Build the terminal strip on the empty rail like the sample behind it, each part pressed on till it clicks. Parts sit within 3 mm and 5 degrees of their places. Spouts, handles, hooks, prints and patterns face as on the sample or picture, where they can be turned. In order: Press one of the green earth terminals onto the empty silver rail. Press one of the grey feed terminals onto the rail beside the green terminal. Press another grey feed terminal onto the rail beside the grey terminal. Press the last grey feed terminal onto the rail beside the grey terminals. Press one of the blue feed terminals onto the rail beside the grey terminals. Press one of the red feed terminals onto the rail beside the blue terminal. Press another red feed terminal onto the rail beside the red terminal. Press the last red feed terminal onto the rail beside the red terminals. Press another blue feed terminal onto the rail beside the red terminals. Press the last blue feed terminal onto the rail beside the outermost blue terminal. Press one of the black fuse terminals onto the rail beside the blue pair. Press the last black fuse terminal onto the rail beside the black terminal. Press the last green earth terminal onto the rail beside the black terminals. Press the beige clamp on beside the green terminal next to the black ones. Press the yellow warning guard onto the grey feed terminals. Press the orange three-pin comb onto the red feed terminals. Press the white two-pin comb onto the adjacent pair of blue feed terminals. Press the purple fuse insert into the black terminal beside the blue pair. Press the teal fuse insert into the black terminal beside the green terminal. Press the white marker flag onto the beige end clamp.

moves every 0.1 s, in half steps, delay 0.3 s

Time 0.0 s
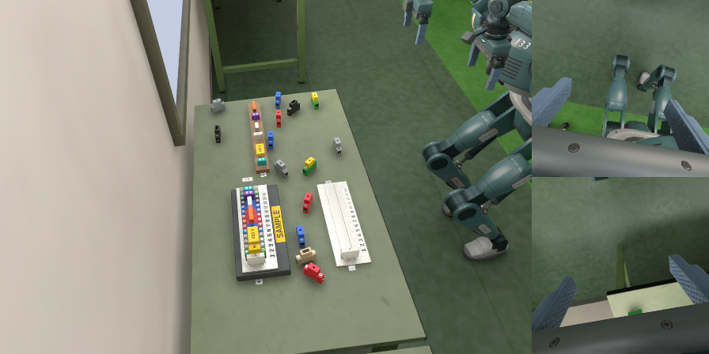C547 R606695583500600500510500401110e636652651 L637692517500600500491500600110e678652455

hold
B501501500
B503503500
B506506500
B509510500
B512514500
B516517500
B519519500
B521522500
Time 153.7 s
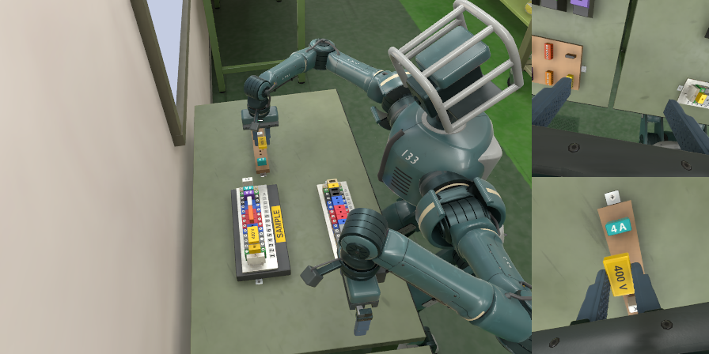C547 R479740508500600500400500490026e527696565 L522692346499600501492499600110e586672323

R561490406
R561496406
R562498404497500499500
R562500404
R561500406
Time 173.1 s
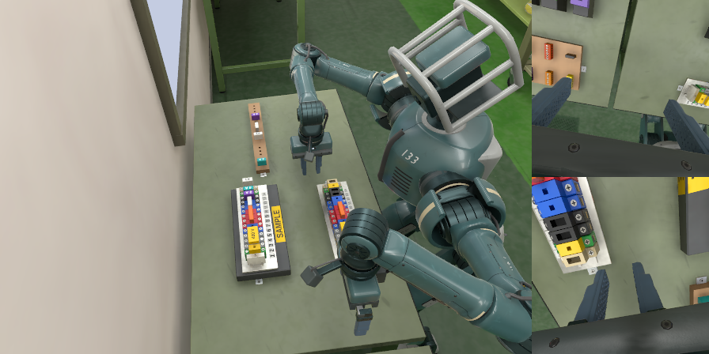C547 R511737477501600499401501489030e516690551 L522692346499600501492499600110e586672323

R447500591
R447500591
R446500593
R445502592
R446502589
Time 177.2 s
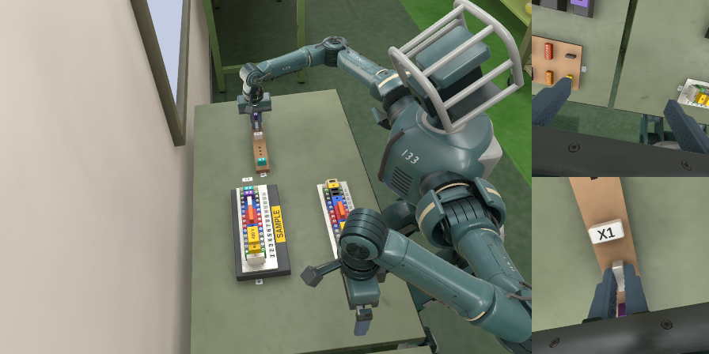C547 R471754545500600500400500490011e540701576 L522692346499600501492499600110e586672323

R500480500
R503456497
R513438478
R526434456
R541444433
R552458418e493480494
R559474407499500498500
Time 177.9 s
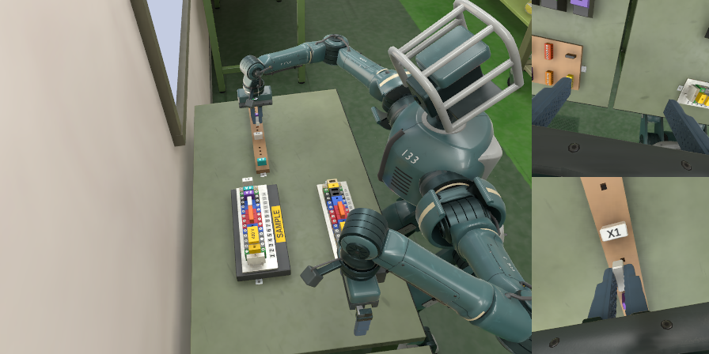C547 R474742540499600500400499490011e540698575 L522692346499600501492499600110e586672323

R562484404
R562492404
R562496404
R562498404
R561500402
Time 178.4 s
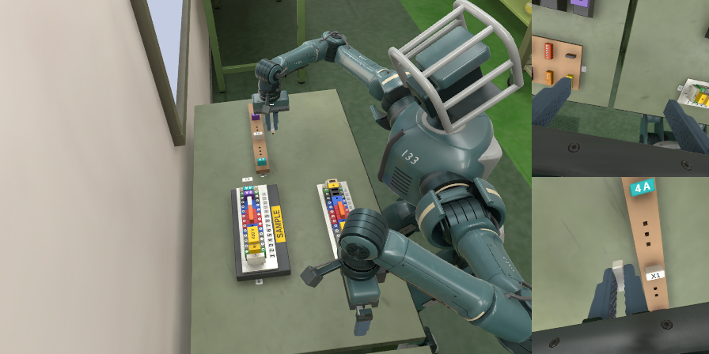C547 R489735517500600500400500490011e536695573 L522692346499600501492499600110e586672323

R559500402e454482458
R561500402
R562500404
R562500404
R562500404
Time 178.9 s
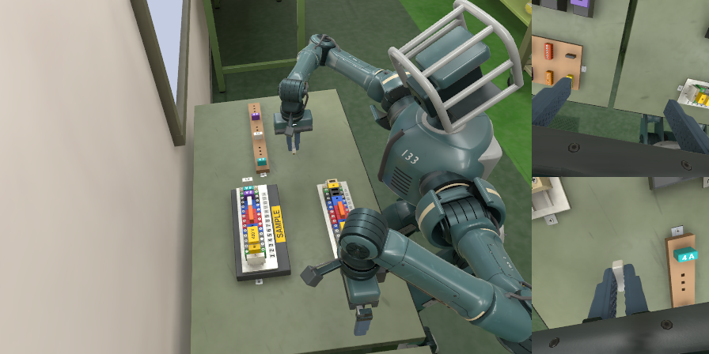C547 R505735491500600500400500490011e524691562 L522692346499600501492499600110e586672323

R562502404497498499500
R561504402e455478399
R558504410498500501500
R541502433
R527504458
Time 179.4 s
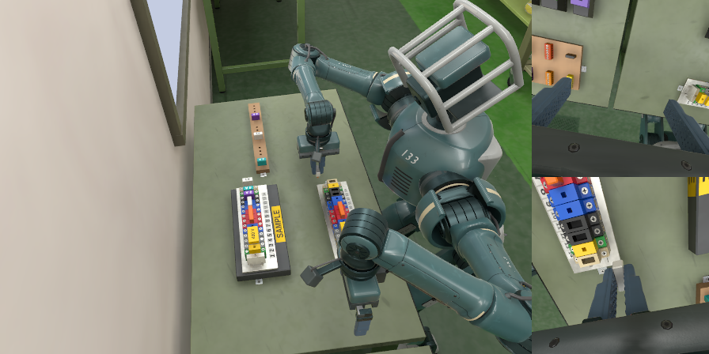C547 R521736465501600500401501489011e510687540 L522692346499600501492499600110e586672323

R522510464
R527516458
R518512469
R508506488
hold
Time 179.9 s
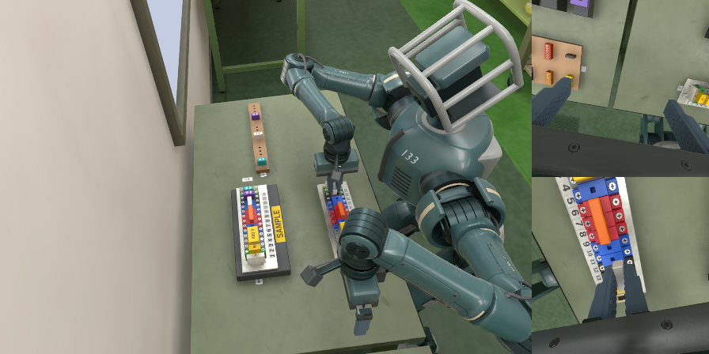C547 R531738450500600500401500490011e506685523 L522692346499600501492499600110e586672323

hold
hold
hold
R498500501
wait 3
R501506502
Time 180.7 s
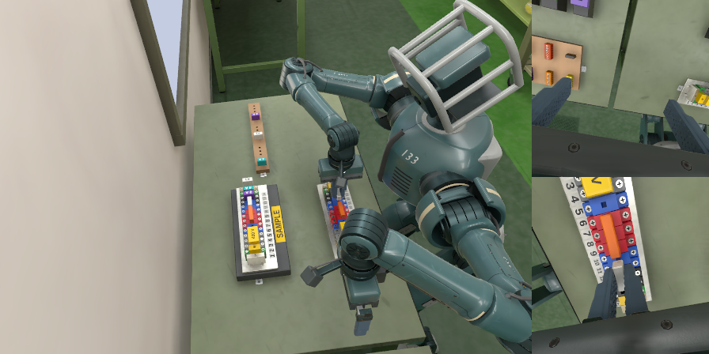C547 R531739450500600499401500490011e505685521 L522692346499600501492499600110e586672323

R501510502
R501512502
R500512500
R502514499
R500518500
R500522500
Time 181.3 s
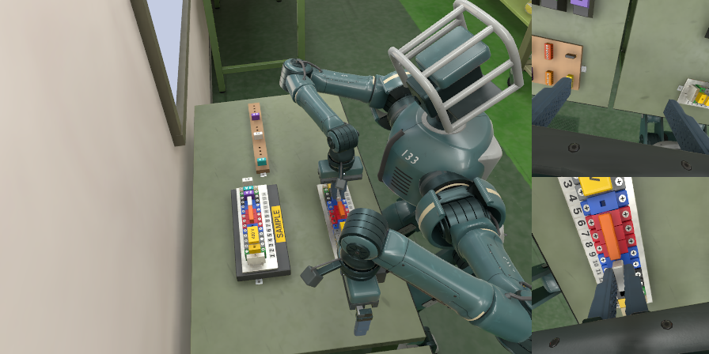C547 R531741450500600499401500490011e505686521 L522692346499600501492499600110e586672323

R500522500
R500526500
R500532500
R500534500
hold
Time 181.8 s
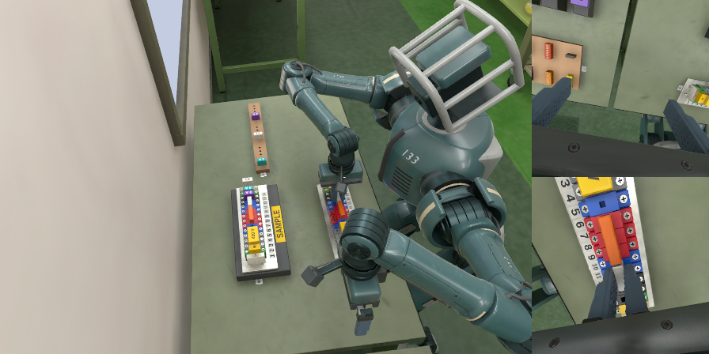C547 R531743450500600500401500490011e505688521 L523692346499600501492499600110e586672323

R499524503
R499512503
R499504503
R498498501
hold
hold
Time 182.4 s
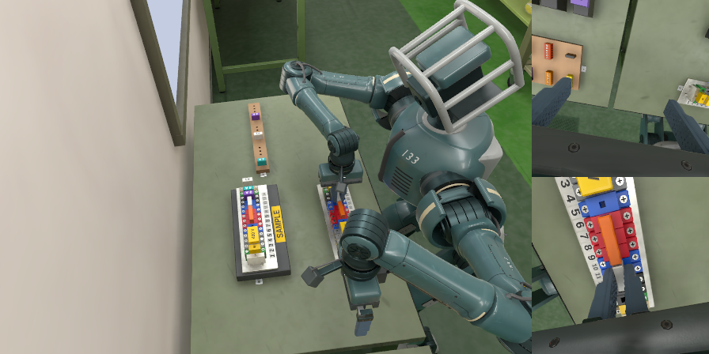C547 R531743450500600499401500490011e505688521 L522692346499600501492499600110e586672323

hold
hold
R498498501500500500516
R498500501
hold
hold
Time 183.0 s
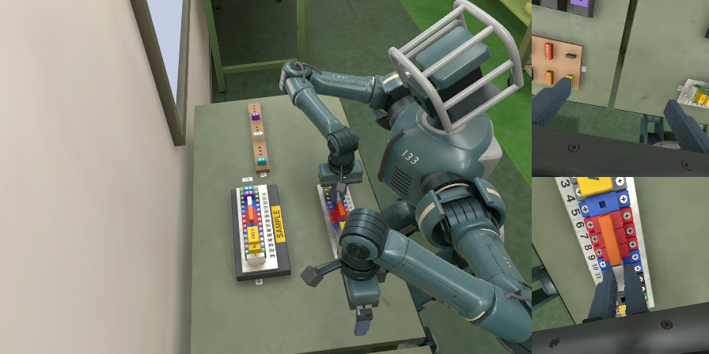C547 R531743450500600500401500490012e505688521 L522692346499600501492499600110e586672323

hold
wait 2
R497490514500500500520
R492482531
R483482556
R475490576
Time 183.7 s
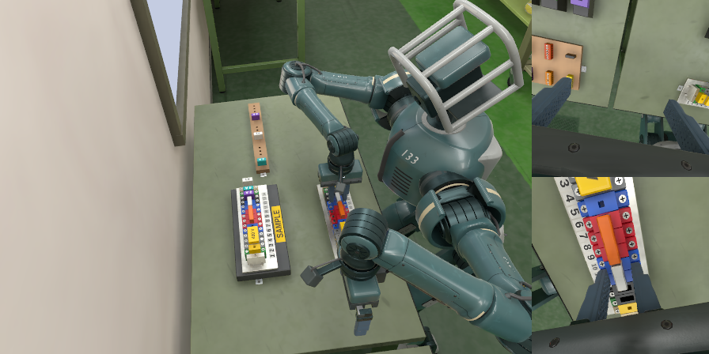C547 R531743451500600500401500490027e505687522 L522692346499600501492499600110e586672323

R468494591e537504608
R465498599
R461498600
R459500599
R456500598
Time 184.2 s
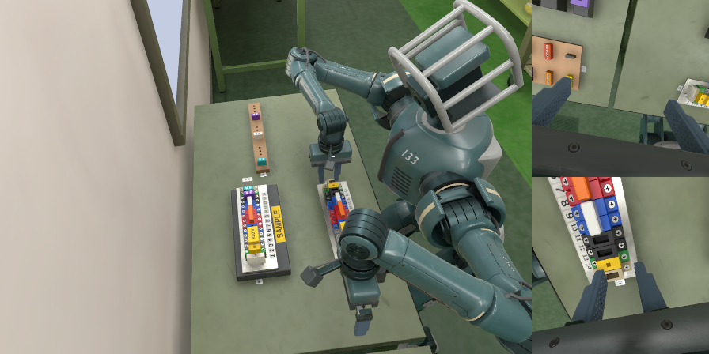C547 R524740471500600499401500490043e513688546 L522692346499600501492499600110e586672323

R456500598502500499500
R454500597
R453500595
R448500595
R447500595
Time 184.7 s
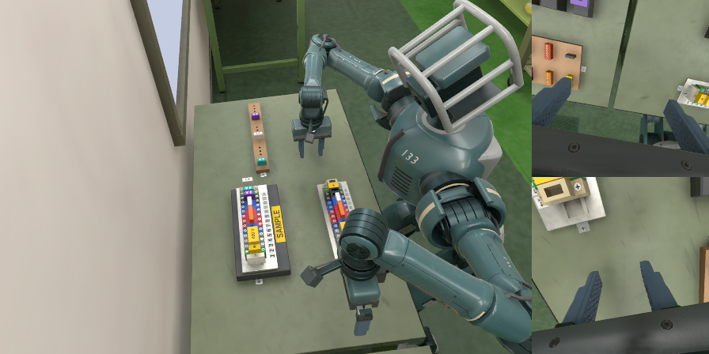C547 R513740497500600499401500490047e532694570 L522692346499600501492499600110e586672323

R445500592
R442500590e538502520
R442502589e526496512
R439502587
R438502586
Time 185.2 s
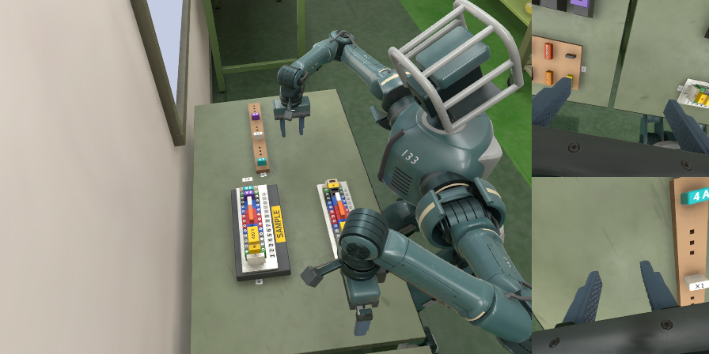C547 R499740522501600499401500490047e546697579 L522692346499600501492499600110e586672323

R436504584502502499500
R433506583
R436508578
R449508558
R464510540
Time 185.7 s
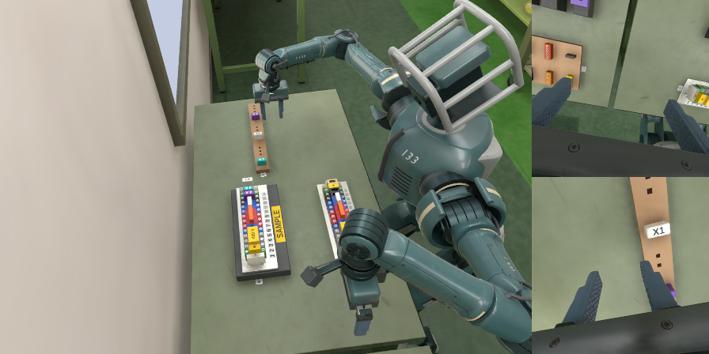C547 R482740545501600499400501491047e547698580 L522692346499600501492499600110e586672323

R464518535
R462528540
R474522527
hold
hold
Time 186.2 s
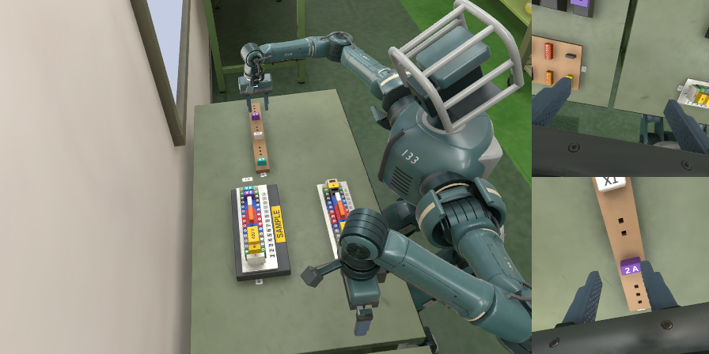C547 R470745559501600499400501491047e543699577 L522692346499600501492499600110e586672323

hold
hold
R500500500
R500504500
R498514501
R498526501
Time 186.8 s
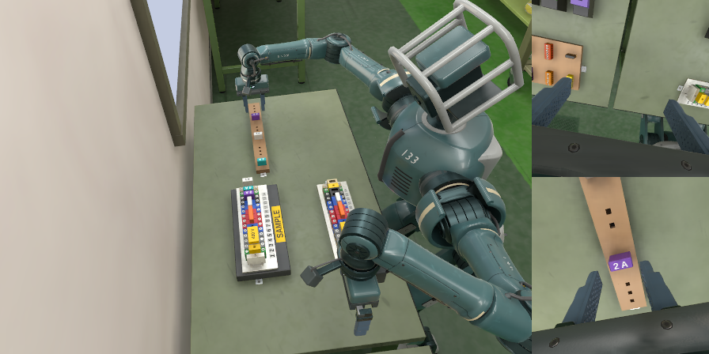C547 R470746559500600500400500491047e542699577 L522692346499600501492499600110e586672323

R497538499
R500536500
hold
R500504500
hold
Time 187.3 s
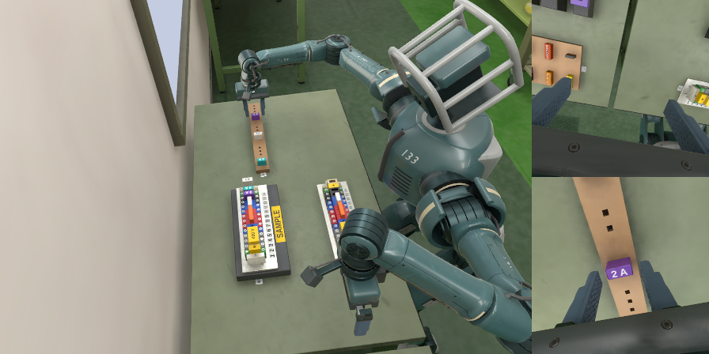C547 R469752559500600500400500491047e542701577 L522692346499600501492499600110e586672323

hold
hold
R500500500501500502471
hold
hold
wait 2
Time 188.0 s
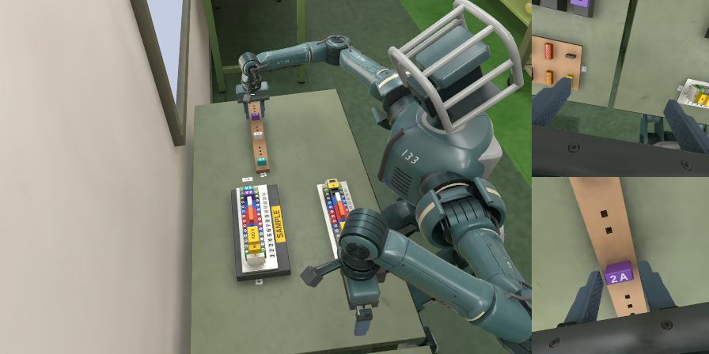C547 R469753559500600500400500491035e542701577 L522692346499600501492499600110e586672323

hold
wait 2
R500480500
R503458497
R511440479
R523436459
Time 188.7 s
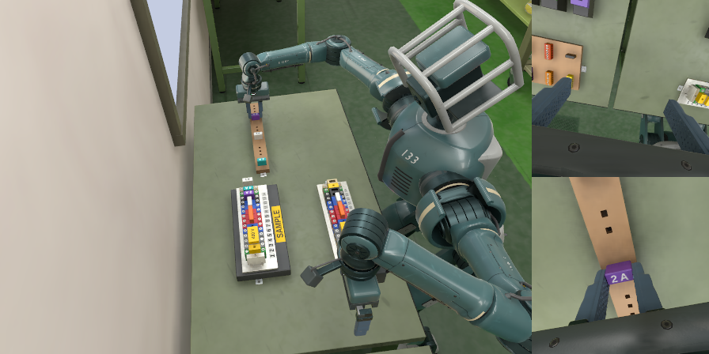C547 R469752560500600500400500491028e542700577 L522692346499600501492499600110e586672323

R537444439
R549458421499498498500e508486503
R554474411e508486503
R557484408
R557492408
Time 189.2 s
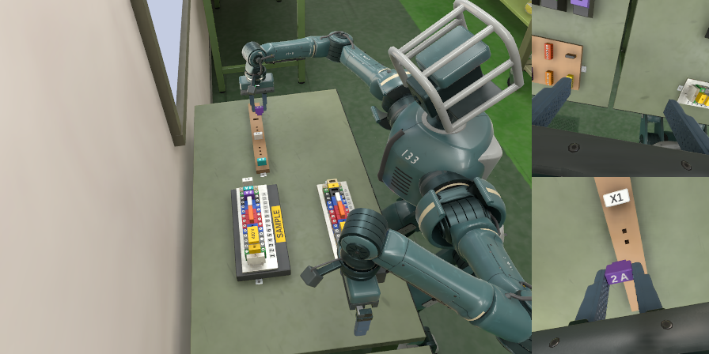C547 R477737547499600500400499490028e544697578 L522692346499600501492499600110e586672323

R556494406
R555498404
R556500406
R556500406
R556500406e462486474
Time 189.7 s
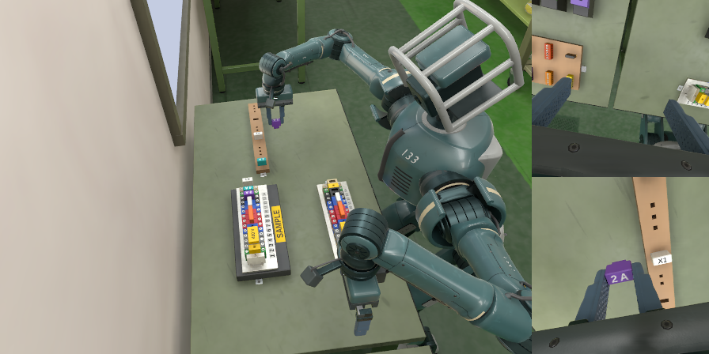C547 R492735523500600500401500490028e541695576 L522692346499600501492499600110e586672323

R556502406e457480467
R557500408e449484457
R556500406497500499500e444486449
R557502408e444484442
R558502405e441480428
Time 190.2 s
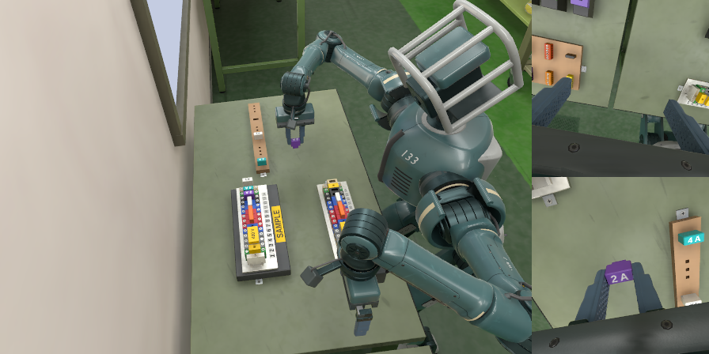C547 R507735498500600500401500490028e530692568 L522692346499600501492499600110e586672324

R556502406e441478418
R556502406
R554504411
R540504436
R524504461
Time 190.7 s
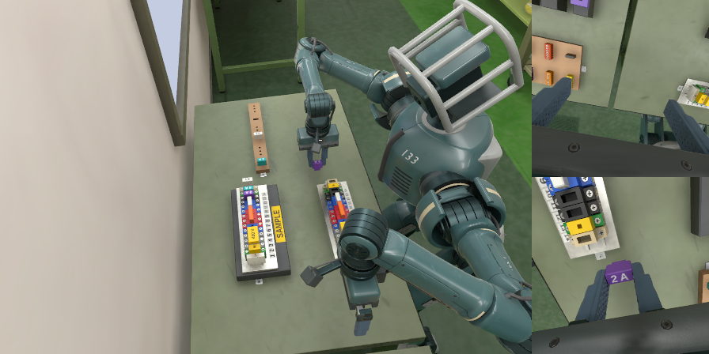C547 R522735473501600500401501490028e514686548 L522692346499600501492499600110e586672323

R521510464
R525516458
R518512469
hold
hold
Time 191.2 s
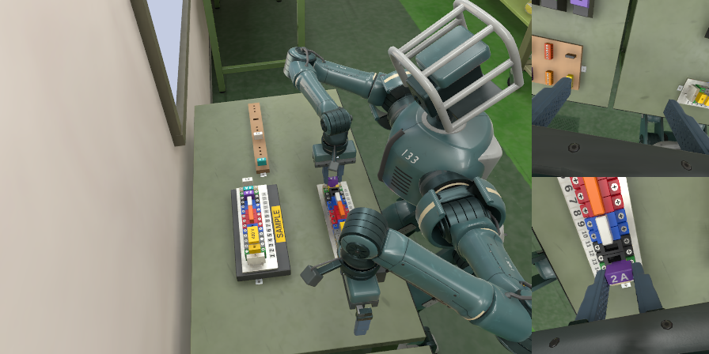C547 R530738460501600500401501490028e508685532 L522692346499600501492499600110e586672323

hold
R499506498
R499512496
R499514498
R500512500
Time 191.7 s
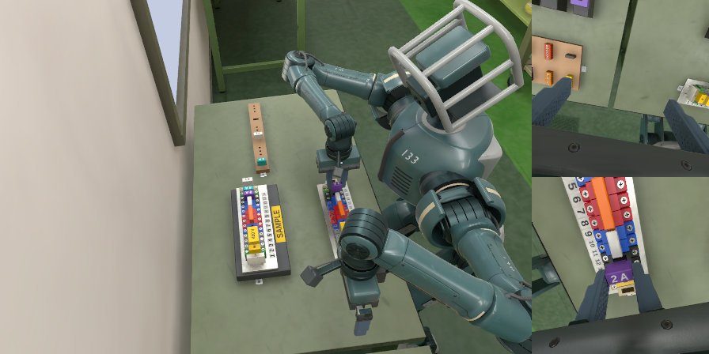C547 R531738458501600499401501490028e507685530 L522692346499600501492499600110e586672323

R500514500
R500516500
R502520499500498500500
R500522500
R500530500
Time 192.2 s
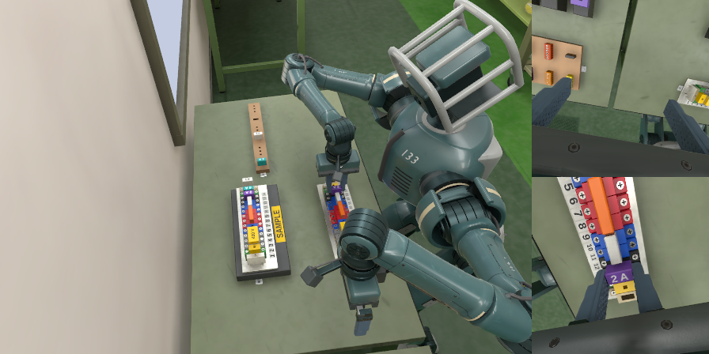C547 R531742458501600499401501490028e507687529 L522692346499600501492499600110e586672323

R500536500
R501536502
R501534502
R501524502
R501514502e500498500
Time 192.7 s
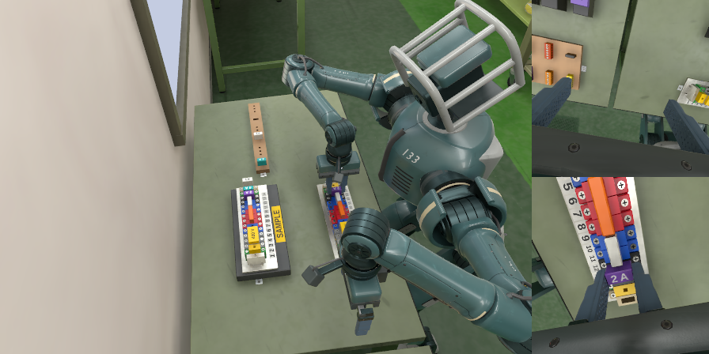C547 R531743458500600499401500489028e507688530 L523692346499600501492499600110e586672323

R501506502
R501500502
R501498502
hold
hold
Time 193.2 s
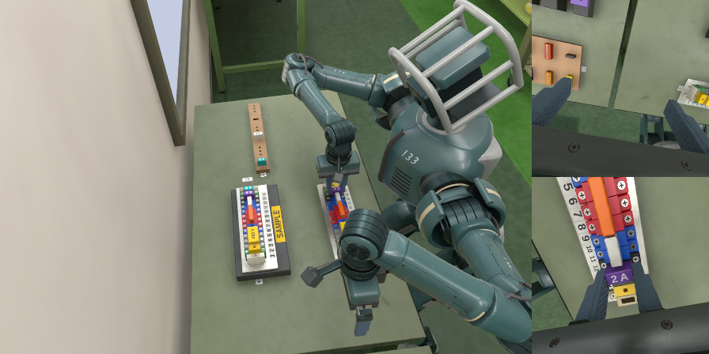C547 R531743458500600499401500489028e507687530 L522692346499600501492499600110e586672323

R501500502502500499516
hold
hold
hold
hold
hold
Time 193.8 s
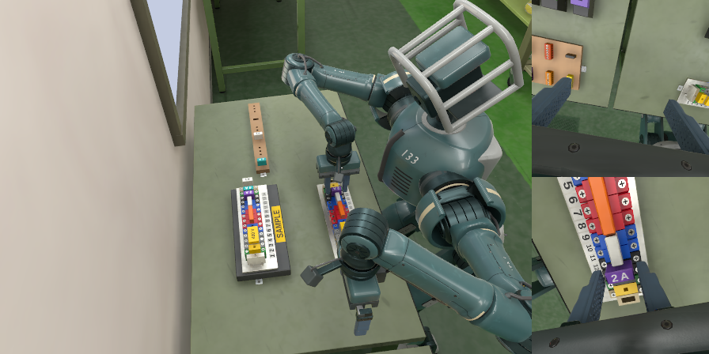C547 R531743458501600499401500489044e507687529 L522692346499600501492499600110e586672323

hold
R498484501499500498503
R493466505
R472468521500502500500
R449480539
R433492554
R425498561500502500500
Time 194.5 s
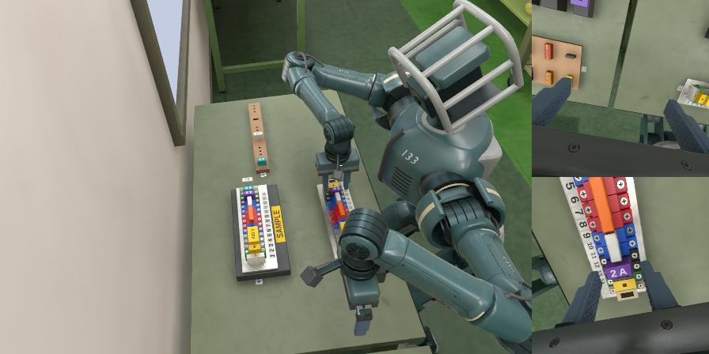C547 R530738459501600499401501489047e508685533 L522692346499600501492499600110e586672323

R421500562
R421500562501502502500
R421502562
R421502562
R423502562503502501500
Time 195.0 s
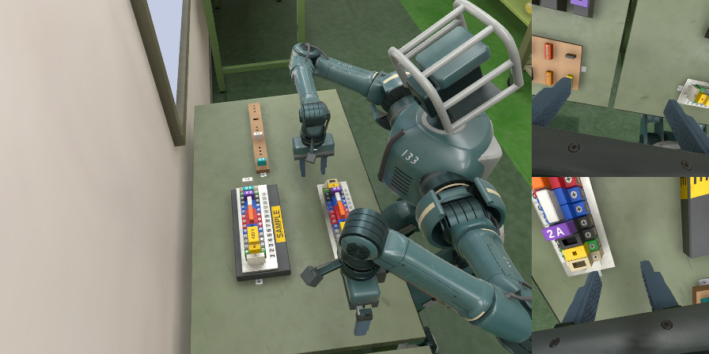C547 R509737475501600499400501491047e515689550 L522692346499600501492499600110e586672323

R422504560
R423510562e517502523
R426514558501502502500e513504517
R444514545
R462516529
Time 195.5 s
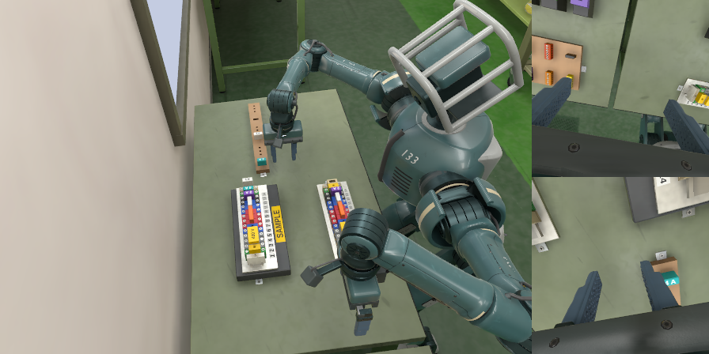C547 R490737490501600500400501492047e521692558 L522692346499600501492499600110e586672323

R468528523
R469540525
R479530517
R491510505
hold
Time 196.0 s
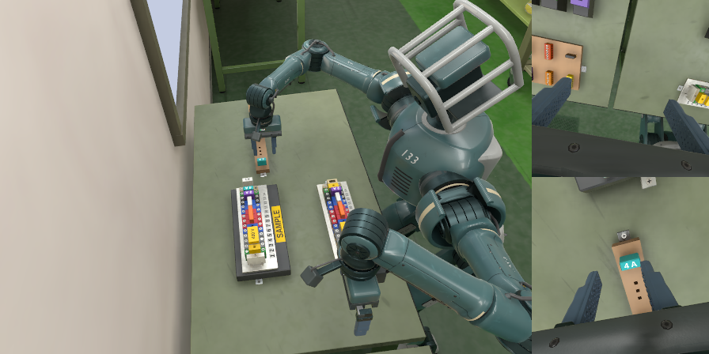C547 R477743500500600500400500493047e522695560 L522692346499600501492499600110e586672323

hold
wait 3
R502500499
hold
hold
hold
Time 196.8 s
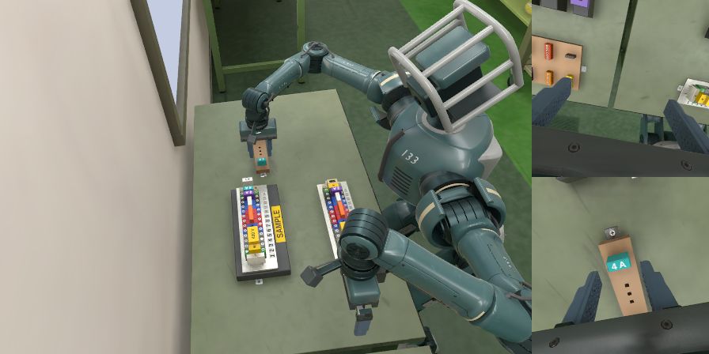C547 R476746501500600500400500493047e522696560 L522692346499600501492499600110e586672323

R500508500500498500500
R499520498500494500500
R500534500
R500540500
R500528500
hold
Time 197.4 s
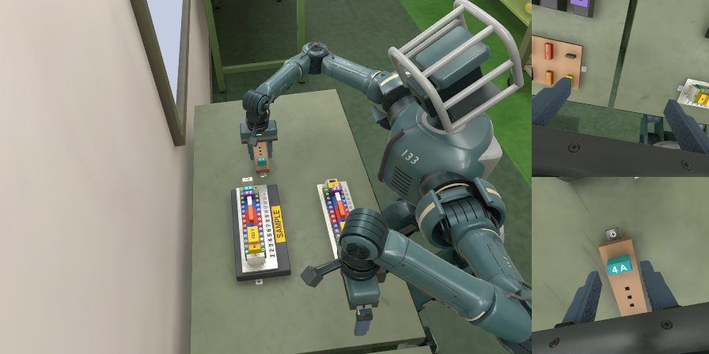C547 R476751501500600500400500490047e522698560 L522692346499600501492499600110e586672323

hold
R500500500500500500470
R500500500
hold
hold
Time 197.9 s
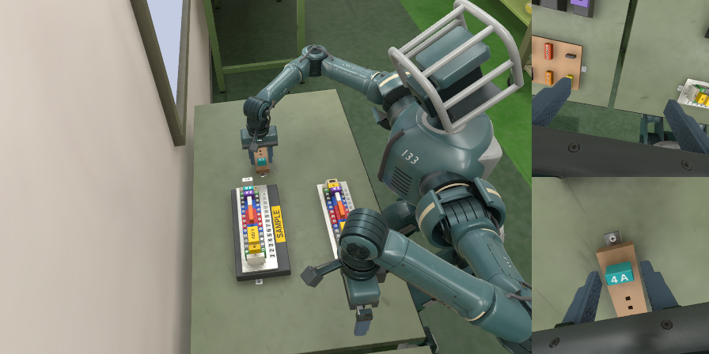C547 R476753501500600500400500490046e522699560 L522692346499600501492499600110e586672323

hold
hold
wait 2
R500480500
R503460497
R515440488
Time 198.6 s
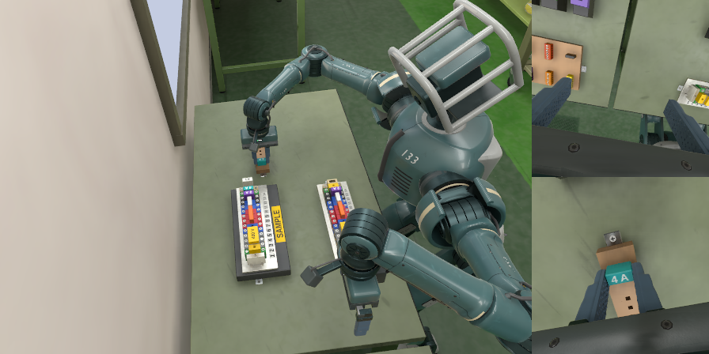C547 R476753501500600500400500490028e522699560 L522692346499600501492499600110e586672323

R530434478
R552442463
R569456452e496470491
R579472444499498498500
R582482441
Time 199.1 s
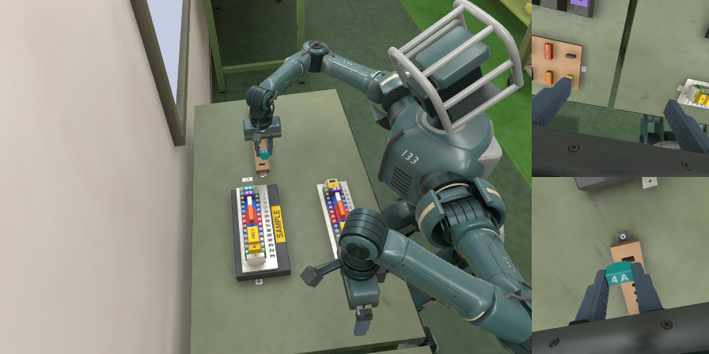C547 R482739496499600500400499490028e522694560 L522692346499600501492499600110e586672323

R582492441
R582496441
R584498440
R586500439
R584502440
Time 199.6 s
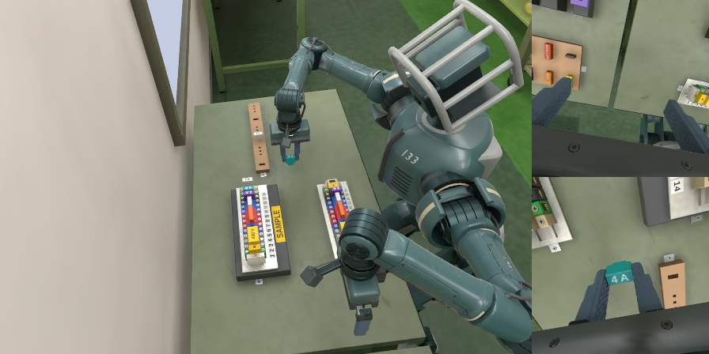C547 R503735481500600500401500489028e518689554 L522692346499600501492499600110e586672323

R579504442
R557504459e481484456
R536504476e490488474
R532510477497500499500e490496474
R537518473e487498466
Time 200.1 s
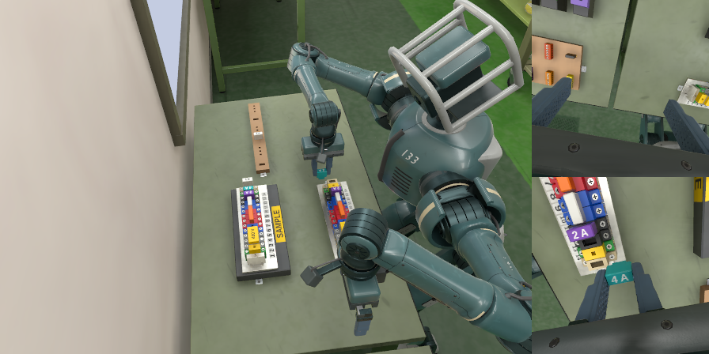C547 R524735466500600500401500489028e511685541 L522692346499600501492499600110e586672323

R527514481e490500474
hold
hold
hold
hold
